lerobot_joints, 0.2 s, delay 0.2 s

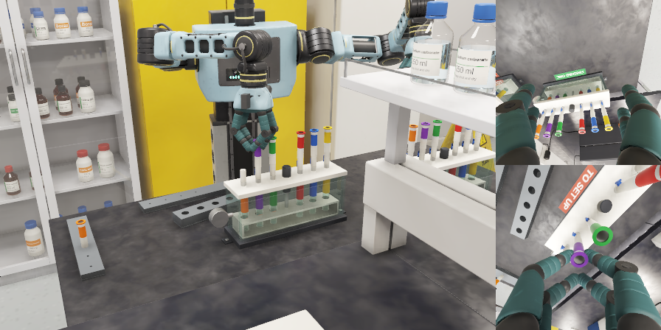R joints 103 15 -96 63 98 -91 -8, 581 -77 240, 9 -3 -100, 56 83 3, 9, tips 18 -12 131, 19 13 131, -19 5 128, -19 -5 128. L joints 126 107 -94 121 93 -107 -75, 340 462 292, 26 0 -97, 0 100 0, 112, tips 19 66 131, 19 -66 131, -19 -66 131, -19 66 131. Torso joints 688. Base. Camera 1608 -273 615, -91 16 -38, 18 98 -3
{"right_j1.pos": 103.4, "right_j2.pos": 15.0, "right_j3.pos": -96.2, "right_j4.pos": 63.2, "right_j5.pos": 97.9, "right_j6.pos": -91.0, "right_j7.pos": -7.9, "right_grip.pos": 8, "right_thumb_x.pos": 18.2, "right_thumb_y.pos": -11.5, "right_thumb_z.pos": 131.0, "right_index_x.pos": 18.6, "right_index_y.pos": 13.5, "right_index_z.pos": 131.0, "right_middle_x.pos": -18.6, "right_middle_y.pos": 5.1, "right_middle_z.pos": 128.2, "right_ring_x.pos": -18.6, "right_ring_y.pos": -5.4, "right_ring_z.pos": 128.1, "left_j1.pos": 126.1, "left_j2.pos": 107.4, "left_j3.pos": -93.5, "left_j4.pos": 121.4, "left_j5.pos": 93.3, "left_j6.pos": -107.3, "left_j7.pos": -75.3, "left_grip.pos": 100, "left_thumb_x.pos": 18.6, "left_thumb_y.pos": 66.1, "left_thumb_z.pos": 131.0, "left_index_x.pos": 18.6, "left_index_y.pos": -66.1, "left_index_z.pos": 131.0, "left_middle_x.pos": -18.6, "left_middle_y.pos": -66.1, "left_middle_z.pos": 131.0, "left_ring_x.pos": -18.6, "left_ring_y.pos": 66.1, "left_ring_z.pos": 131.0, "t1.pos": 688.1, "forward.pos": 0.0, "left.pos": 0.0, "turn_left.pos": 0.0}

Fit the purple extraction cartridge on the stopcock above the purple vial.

{"right_j1.pos": 103.3, "right_j2.pos": 15.1, "right_j3.pos": -96.2, "right_j4.pos": 63.4, "right_j5.pos": 97.8, "right_j6.pos": -90.9, "right_j7.pos": -7.8, "right_grip.pos": 28, "right_thumb_x.pos": 18.2, "right_thumb_y.pos": -22.5, "right_thumb_z.pos": 131.4, "right_index_x.pos": 18.6, "right_index_y.pos": 25.1, "right_index_z.pos": 131.4, "right_middle_x.pos": -18.6, "right_middle_y.pos": 18.6, "right_middle_z.pos": 130.5, "right_ring_x.pos": -18.6, "right_ring_y.pos": -19.0, "right_ring_z.pos": 130.4, "left_j1.pos": 126.1, "left_j2.pos": 107.4, "left_j3.pos": -93.5, "left_j4.pos": 121.4, "left_j5.pos": 93.3, "left_j6.pos": -107.3, "left_j7.pos": -75.3, "left_grip.pos": 100, "left_thumb_x.pos": 18.6, "left_thumb_y.pos": 66.1, "left_thumb_z.pos": 131.0, "left_index_x.pos": 18.6, "left_index_y.pos": -66.1, "left_index_z.pos": 131.0, "left_middle_x.pos": -18.6, "left_middle_y.pos": -66.1, "left_middle_z.pos": 131.0, "left_ring_x.pos": -18.6, "left_ring_y.pos": 66.1, "left_ring_z.pos": 131.0, "t1.pos": 688.2, "forward.pos": -0.2, "left.pos": -0.1, "turn_left.pos": 0.0}
